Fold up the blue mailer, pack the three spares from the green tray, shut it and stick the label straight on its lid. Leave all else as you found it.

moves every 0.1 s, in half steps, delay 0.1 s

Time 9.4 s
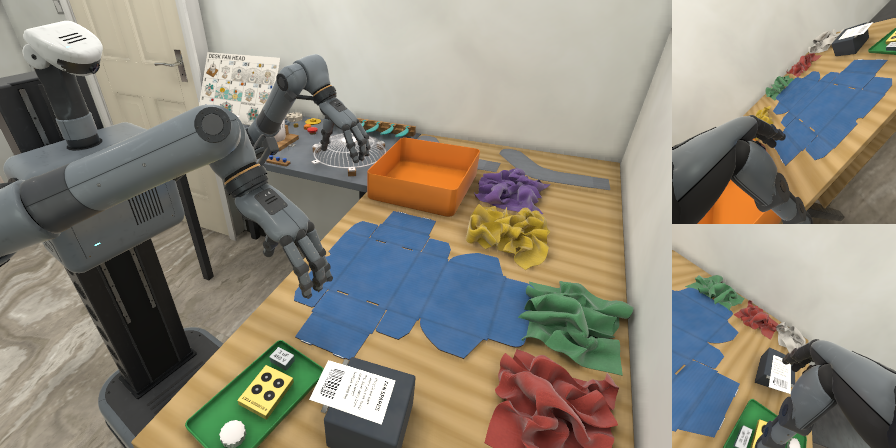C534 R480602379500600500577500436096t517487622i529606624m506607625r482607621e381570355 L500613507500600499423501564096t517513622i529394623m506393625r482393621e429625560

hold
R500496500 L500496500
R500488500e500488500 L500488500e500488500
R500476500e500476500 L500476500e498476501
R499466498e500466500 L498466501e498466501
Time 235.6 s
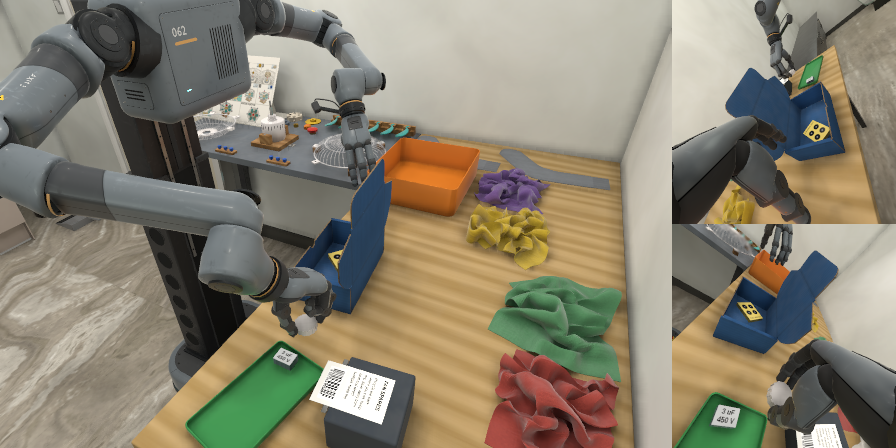C534 R480629374505600498575498566033t516519624i525568625m506569624r486543556e381549375 L508616484511599494494507600093t516508623i529399625m506398625r483399622e492549596

R443504529501494502500
R479502553501494502500
R509500575502492504500
R530500588502492504500
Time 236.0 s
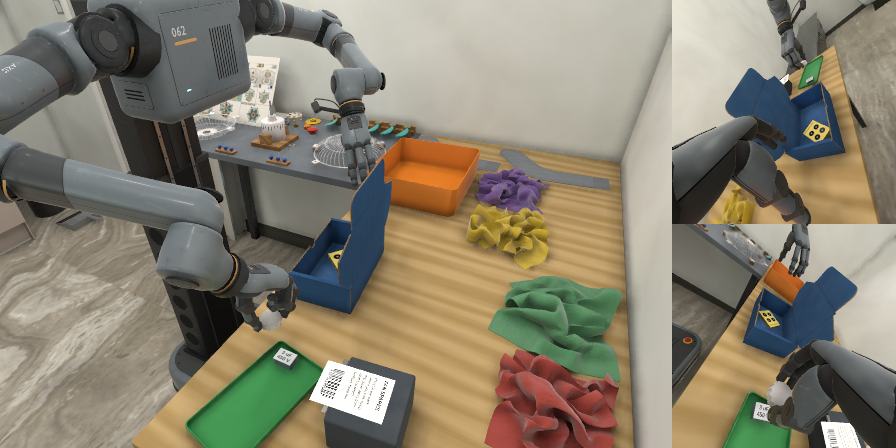C534 R467630380504600498572498569033t516519624i525568625m506569624r486543556e372543376 L508616484512599494494507600093t516508623i529399625m506398625r483399622e492549595

R537500594501492502500
R538498595501492502500
R538498598503494501500e537532500
R538500598503494501500
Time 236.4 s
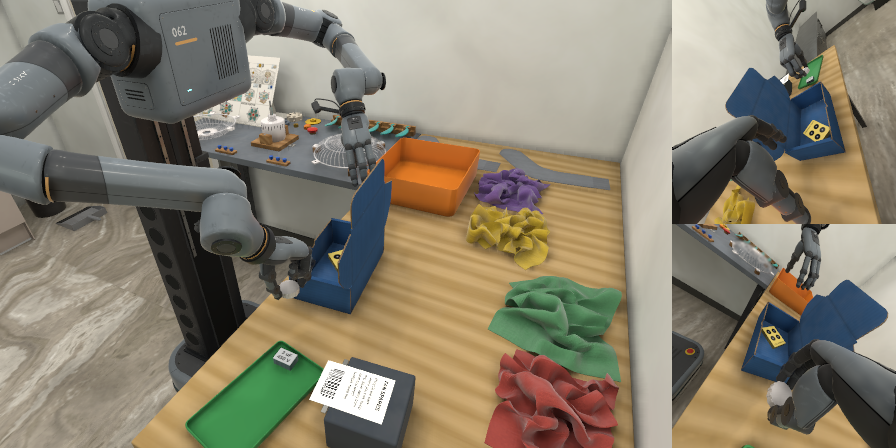C534 R475630400502600499568499573033t516519624i525568625m506569624r486543556e377549375 L508616484512599494494507600093t516508623i529399625m506398625r483399622e492549596

R538500595501492502500
R538498595501492502500
R537498594501494502500
R526498568500496500500
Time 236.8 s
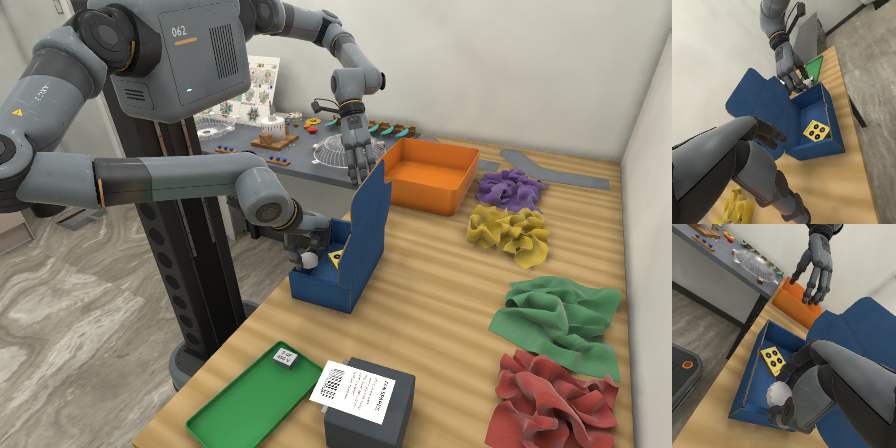C534 R483630421500600500564499577032t516519624i525568625m506569624r486543556e387558377 L508616484512599494494507600093t516508623i529399625m506398625r483399622e492549596

hold
hold
R499500498502500499500
hold
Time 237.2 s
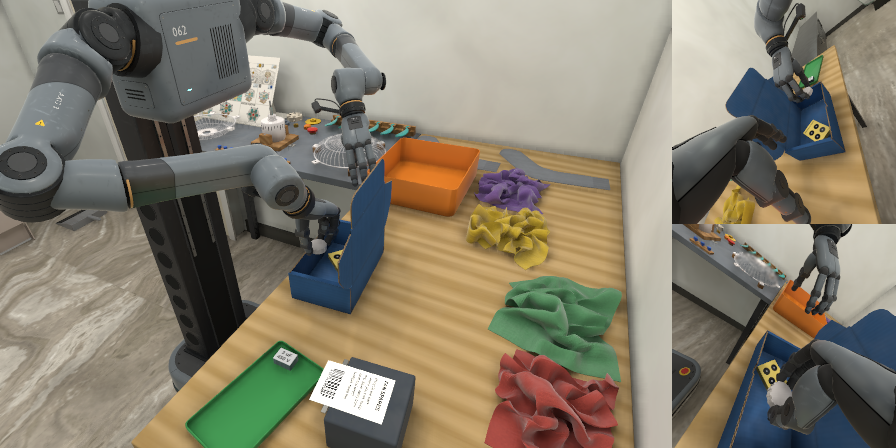C534 R486630430500600500563500578032t516519624i525568625m506569624r486543556e392562378 L508616484511599494494507600093t516508623i529399625m506398625r483399622e492549596

hold
R500520500
R498548501
R498564501
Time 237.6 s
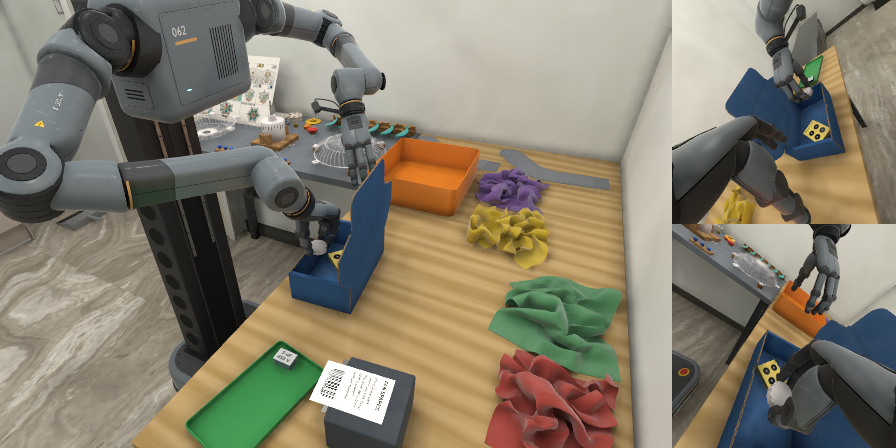C534 R486631430500600501563499578032t516519624i525568625m506569624r486543556e392563379 L508616484511599494494507600093t516508623i529399625m506398625r483399622e492549595

R499566498
R500562500t503514497
R499556503
R500546500
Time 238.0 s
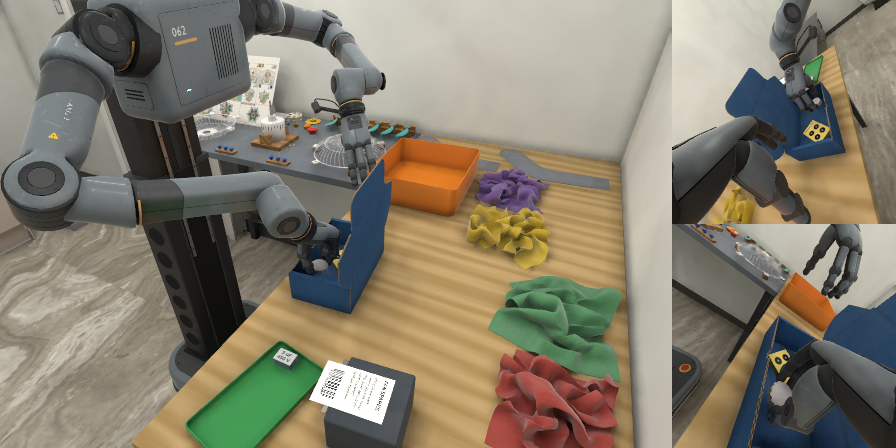C534 R486645430500600501563499578033t517519624i525568625m506569624r486543556e393569382 L508616484512599494494507600093t516508623i529399625m506398625r483399622e492549595

R499538498
R498524501
R498510501
hold
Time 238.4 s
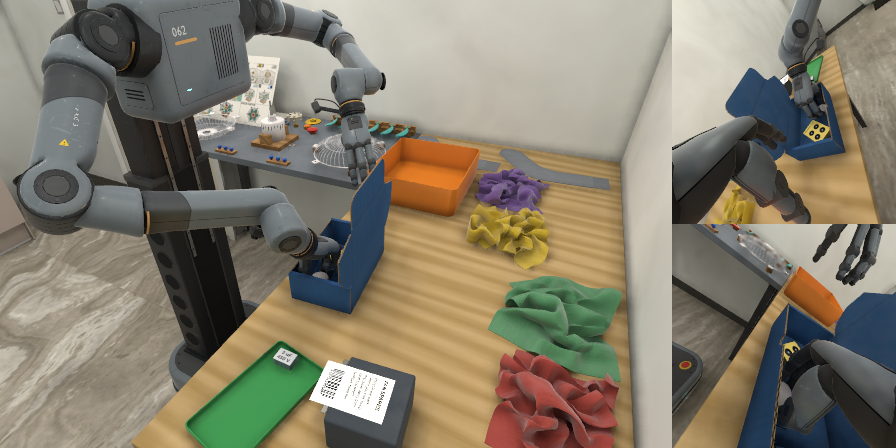C534 R486654430500600501563499578032t518519623i525568625m506569624r486543556e394572385 L508616484512599494494507600093t516508623i529399625m506398625r483399622e492549596

hold
Rt501509499i500495499m500497499
Rt500502500i500499500m500499500
Rt500499500i500501500m500501500
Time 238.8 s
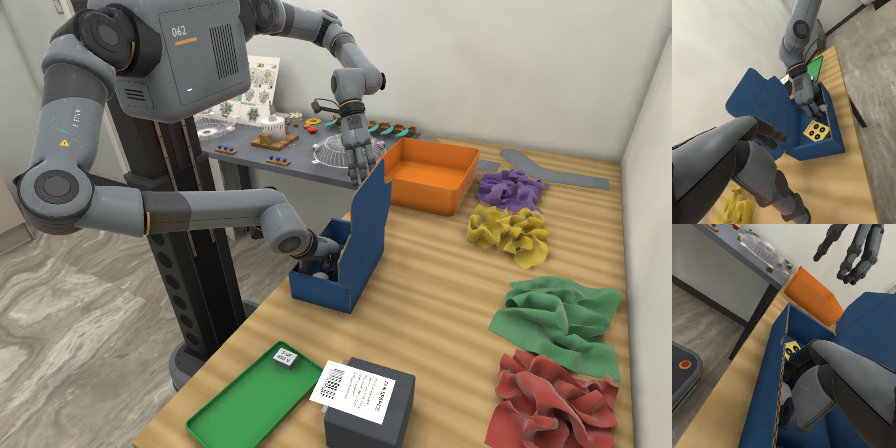C534 R486654430500600501563499578033t518519623i525568625m506569624r486543556e394573385 L508616484512599494494507600093t516508623i529399625m506398625r483399622e492549595

Rt500499500i500501500m500502500
Rt500498500i500502500m500502500
Rt500498500i500503500m500503500
Rt500496500i500504500m500504500
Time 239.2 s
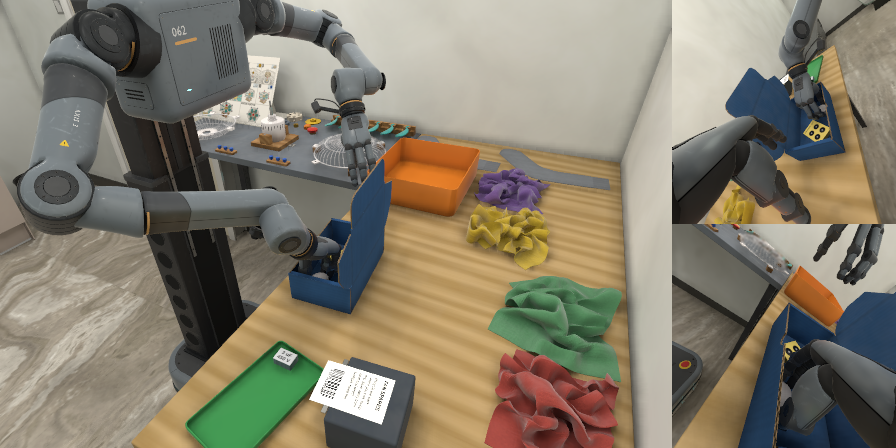C534 R486654430500600501563499578037t517517624i526570625m506571624r486543556e394573385 L508616484512599494494507600093t516508623i529399625m506398625r483399622e492549595

Rt500498500i501506500m500505500r500499503
Rt500501500r500498506
Rr500497507
Rr500499506
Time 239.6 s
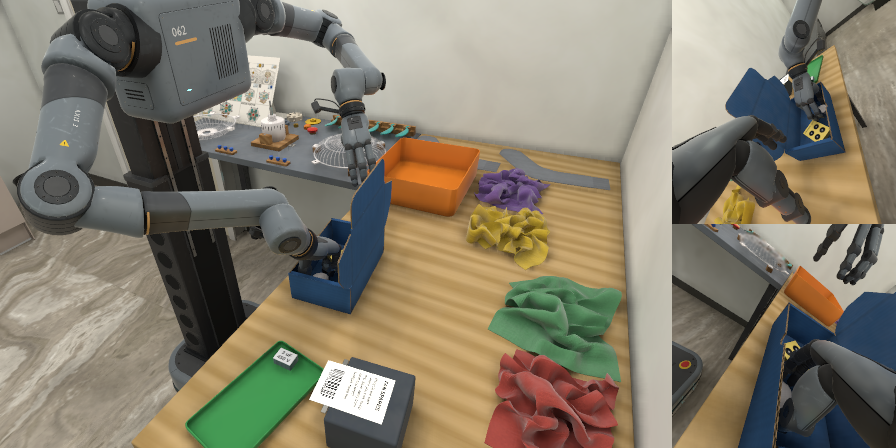C534 R486654430500600501563499578044t517515624i526576625m506576624r487542559e394573385 L508616484512599494494507600093t516508623i529399625m506398625r483399622e492549595

Rr500500504
Rr500500503
Rr500500502
hold
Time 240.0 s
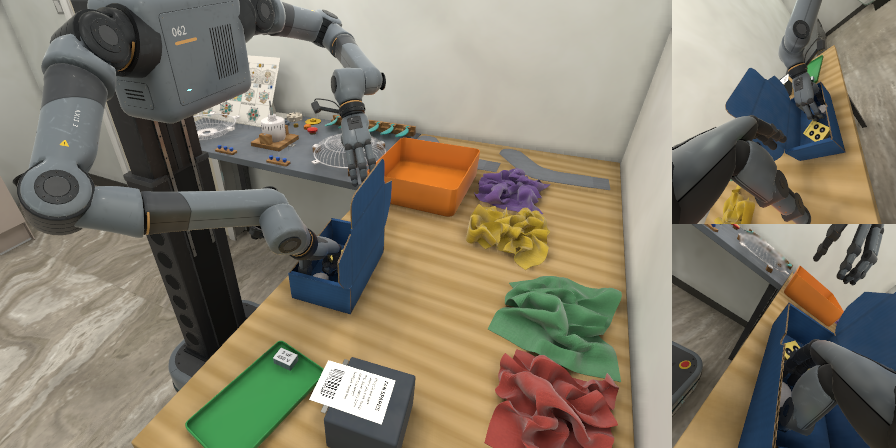C534 R486654430500600501563499578044t517517624i526577625m506576624r487540566e394572385 L508616484512599494494507600093t516508623i529399625m506398625r483399622e492549595

R500492500
R500466500
R501438497
R500422500
R499418498
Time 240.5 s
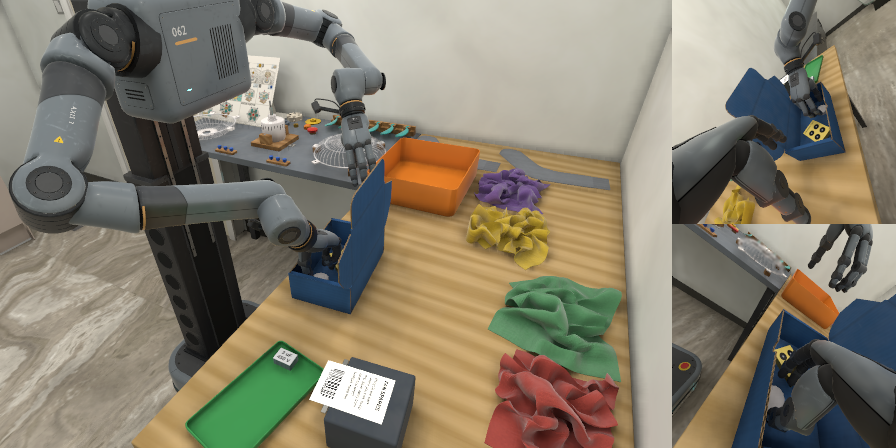C534 R486647430500600501563499578043t517517624i526577625m506576624r487540566e393570383 L508616484511599494494507600093t516508623i529399625m506398625r483399622e492549595

R498426492500504500500
R496442484500512500500
R490468474501524502500
R484490463501532502500
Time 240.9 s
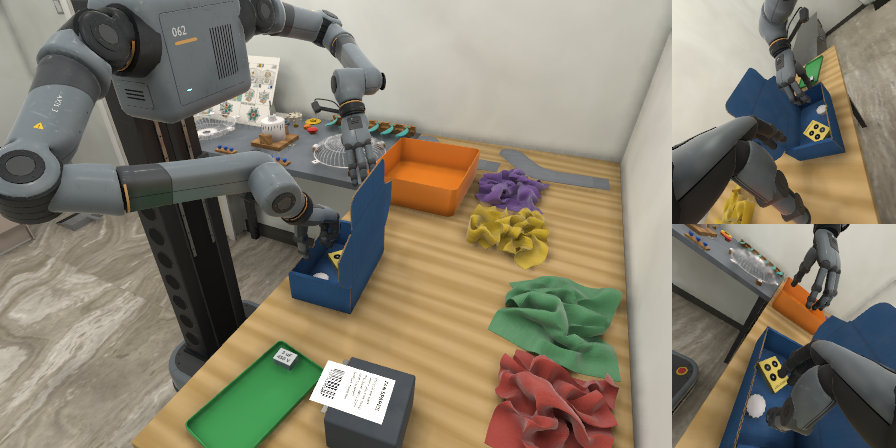C534 R486631428501600500566499575044t517517624i526577625m506576624r487540566e389563379 L508616484511599494494507600093t516508623i529399625m506398625r483399622e492549595

R484498459500536500500
R484498459500536500500
R483498457500536500500
R484500459500536500500
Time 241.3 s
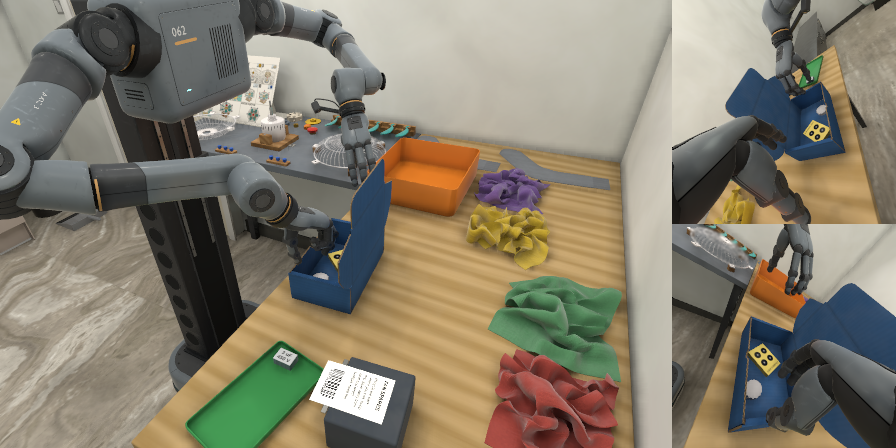C534 R482629420500600501583499556044t517517624i526577625m506576624r487540566e380560379 L508616484511599494494507600093t516508623i529399625m506398625r483399622e492549595

R484500459500536500500
R483500457498536501500
R483498457498536501500
R484498459500536500500
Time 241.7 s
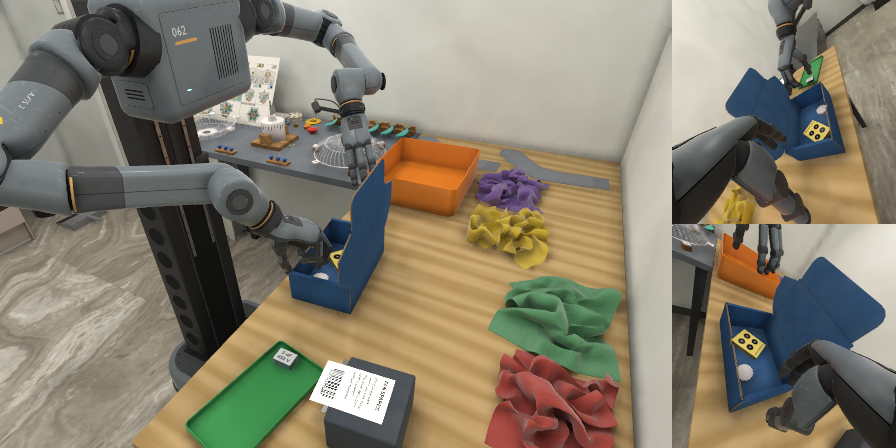C534 R479629410500600501595499531044t517517624i526577625m506576624r487540566e371560381 L508616484511599494494507600093t516508623i529399625m506398625r483399622e492549595

R484498459500536500500
R484500459500536500500e473504513
R485500456498534501500
R486498453498534501500t499501500i500499500
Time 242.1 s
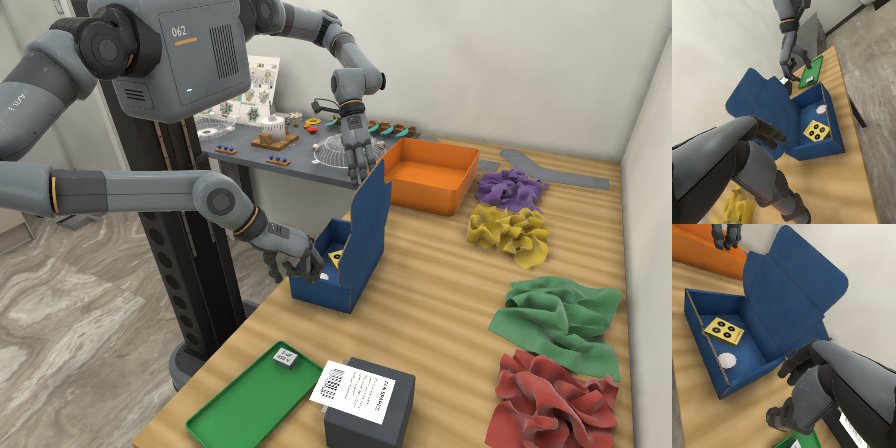C534 R475629401500600501600499504044t517517624i526577625m506576624r487540566e364560384 L508616484511599494494507600093t516508623i529399625m506398625r483399622e492549596

R488498449500536500500t500506500i500497500m500498500r500500499
R490500444500536500500t500501500i500499500m500500501r500500501
R492500439498536501500i500499500m500499500
R491502434498536501500t500499500r500500501
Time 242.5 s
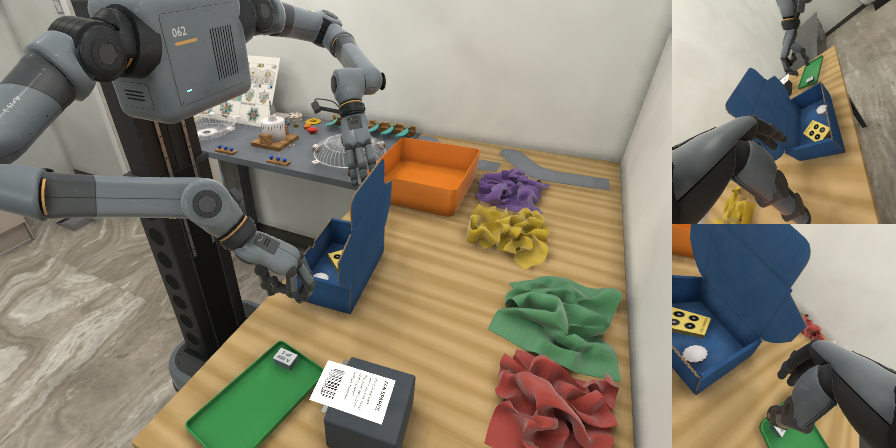C534 R473628390500600501597500477039t517520624i526575625m506575625r487540566e360562387 L508616484512599494494507600093t516508623i529399625m506398625r483399622e492549596

R492502431498536501500
R494500439500532500500
R497500465500518500500
hold
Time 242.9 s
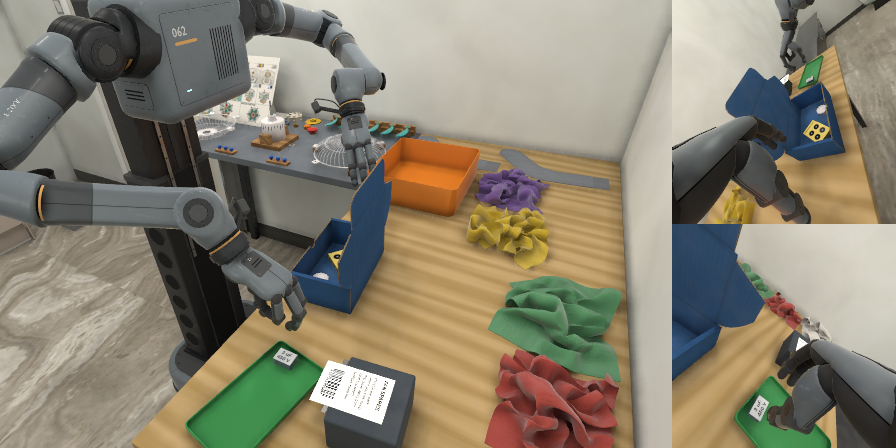C534 R471629376500600501588500453040t517518624i526575625m506575624r487540567e360565389 L508616484512599494494507600093t516508623i529399625m506398625r483399622e492549596

hold
hold
hold
R501530502491500505500t500496500i500503500m500504500
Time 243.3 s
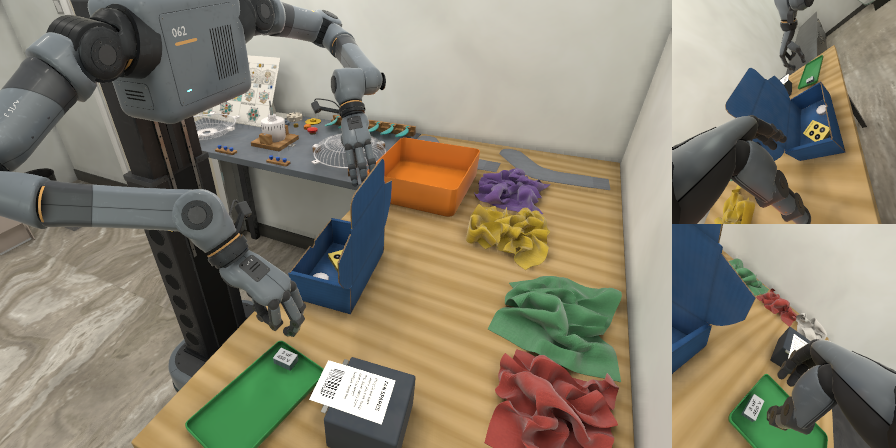C534 R471629375500600501587500451040t517519624i526575625m506575624r487540567e360566389 L508616484512599494494507600093t516508623i529399625m506398625r483399622e492549596

R504560503484500509500
R505570504482500510500m500503500
R503568505482500510500
R500560504488500507500
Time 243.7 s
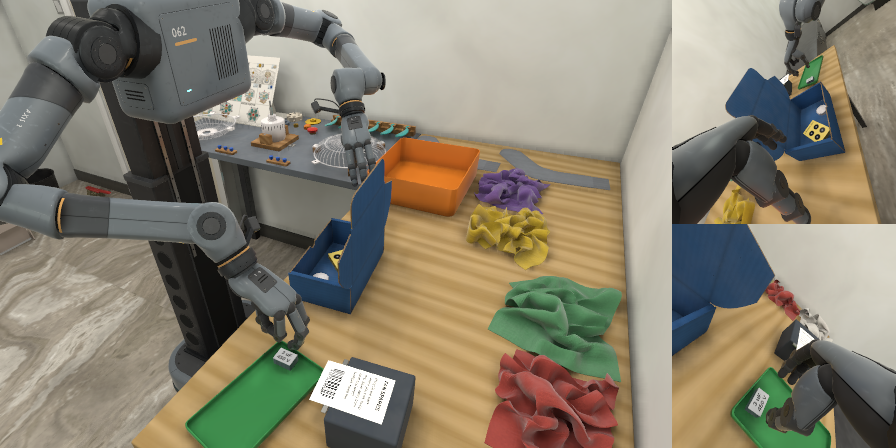C534 R472639375495600492587500451046t517515624i526578625m506579624r487540567e363573392 L508616484512599494494507600093t516508623i529399625m506398625r483399622e492549596

R501550502493500504500
R500540500
R501534502
R504524498
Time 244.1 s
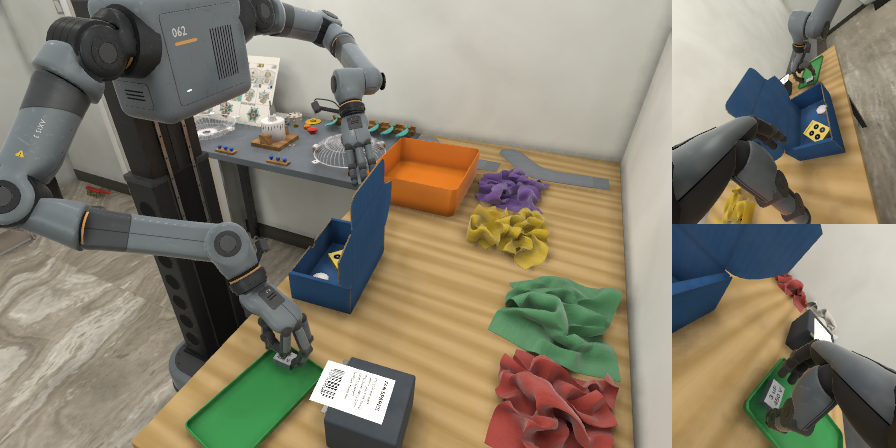C534 R472650375491599486587501451047t517515624i526578625m506579624r487540567e367579396 L508616484512599494494507600093t516508623i529399625m506398625r483399622e492549596

R505516497
hold
R500506500i500502500
Ri500503500
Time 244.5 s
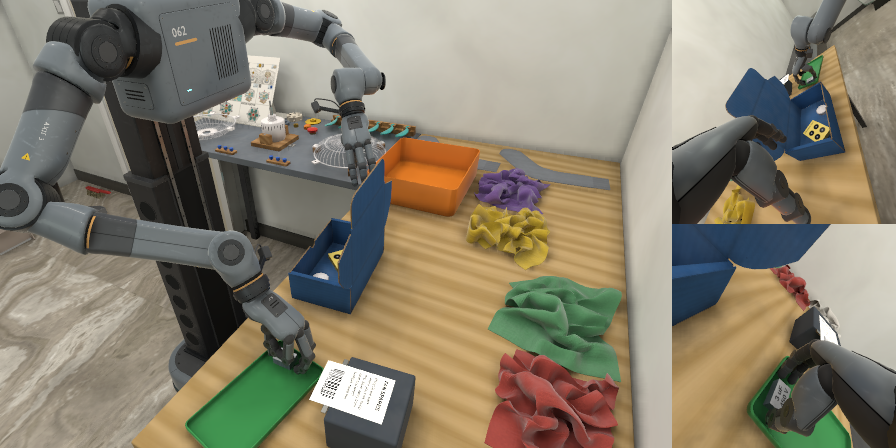C534 R473653375492599485587500451046t517515624i526576625m506579624r487540567e368581397 L508616484512599494494507600093t516508623i529399625m506398625r483399622e492549596

hold
Rt500504500i500498500m500497500
Rt500506500i500496500m500495500
hold
Rt500505500i500496500m500495500
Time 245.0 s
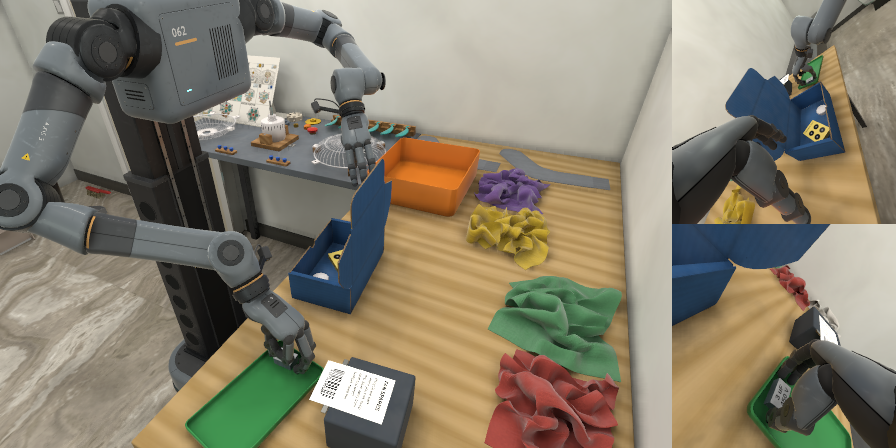C534 R473653374492599485587500451042t517517624i526576624m506576624r487540567e368581397 L508616484512599494494507600093t516508623i529399625m506398625r483399622e492549596

Rt500504500i500496500m500495500
Rt500504500m500495500
Rt500499500i500496500m500501500
Ri500496500
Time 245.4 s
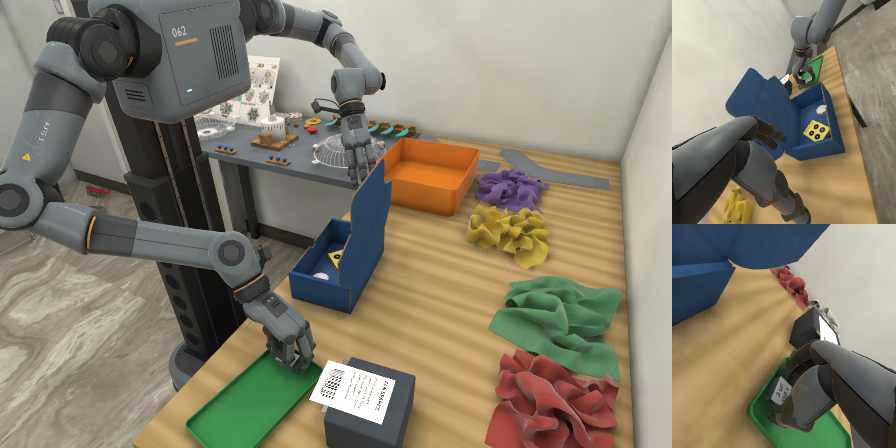C534 R473653374492599485587500451036t517521624i526574624m506572625r487540567e368581397 L508616484512599494494507600093t516508623i529399625m506398625r483399622e492549596

Ri500495500
hold
Rt500502500i500499500m500499500
Rt500509498i500498499m500496499r500500499
Rt501515497i500495499m500494498r500500497
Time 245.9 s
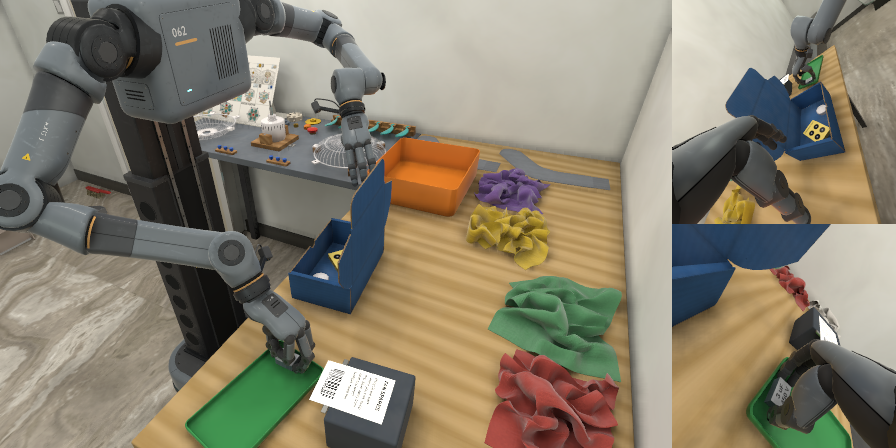C534 R473653374492599485587499451037t517519624i526572625m506574625r487540567e368581397 L508616484512599494494507600093t516508623i529399625m506398625r483399622e492549596

Rt501517496i499492498m500493497
Rt501515497i499491499m500493498r500500497
Rr500500497
Rr500500497
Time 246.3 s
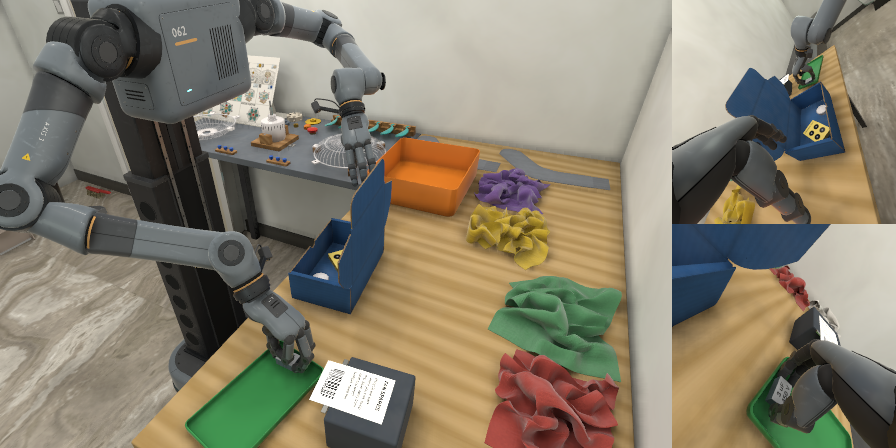C534 R473653374492599485587500451033t517523623i526572624m506572624r487540564e368581397 L508616484512599494494507600093t516508623i529399625m506398625r483399622e492549596

Ri499491498r500500497
hold
R498502501t502514497r500500497
R498488501e497488490
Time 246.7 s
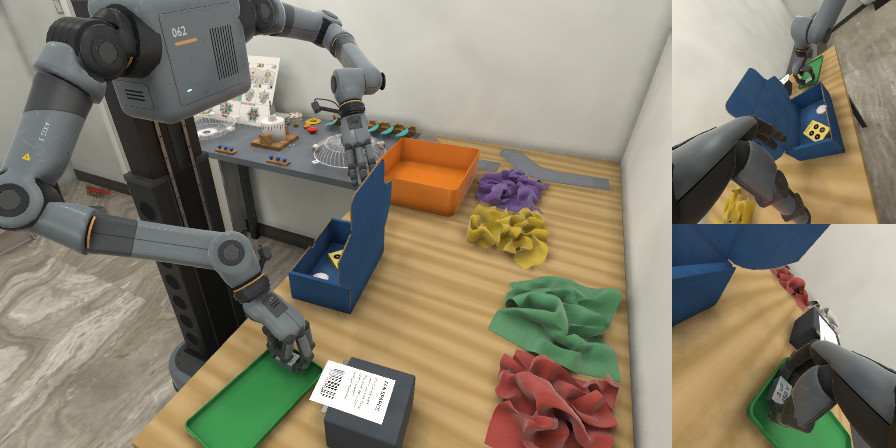C534 R473653374492599485587500451033t517523623i526572625m506572624r487540561e368581397 L508616484512599494494507600093t516508623i529399625m506398625r483399622e492549596

R497470499
R499444498t501509498i500494499m500495499r500501498
R498426501
R501418502500498500500
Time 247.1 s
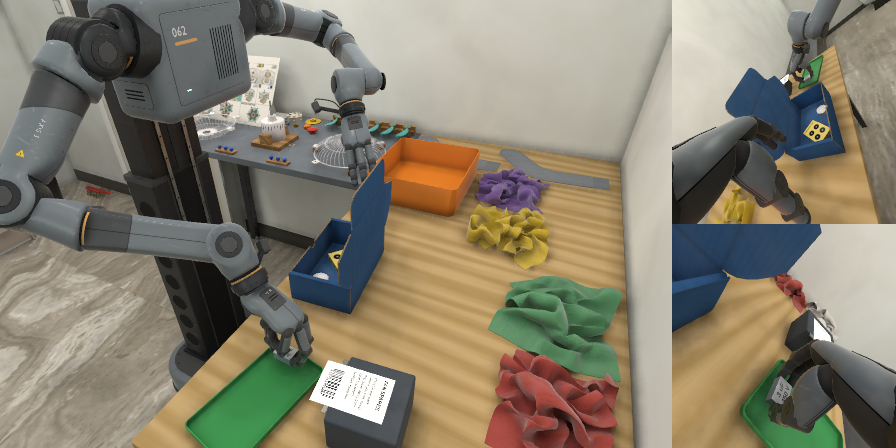C534 R472647374492599486587500451033t517522623i526572624m506572624r487541558e367578395 L508616484512599494494507600093t516508623i529399625m506398625r483399622e492549596

R503422505500496500500t501511498r500501499
R504440516498490501500
R507460530498482501500r500501499
R510482543498474501500e500480487
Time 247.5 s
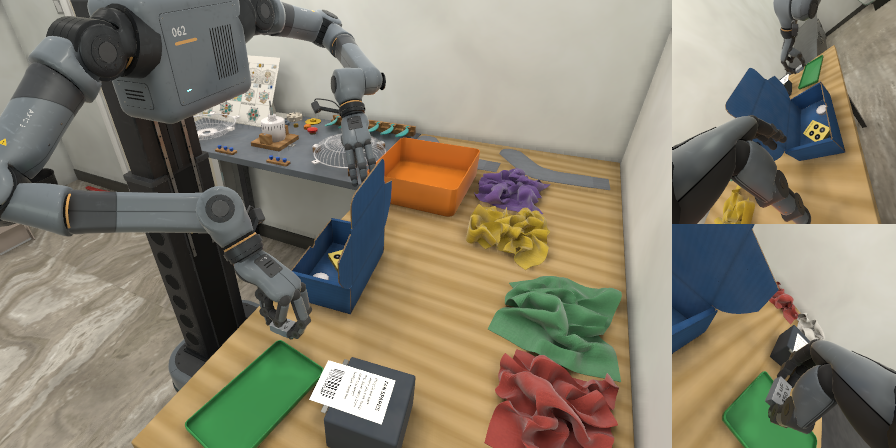C534 R473631376492599485589500454034t517522623i526572624m506572624r487542557e365571391 L508616484512599494494507600093t516508623i529399625m506398625r483399622e492549596

R513496552498468501500
R515500556498466501500
R514502554498466501500
R512502555498464501500
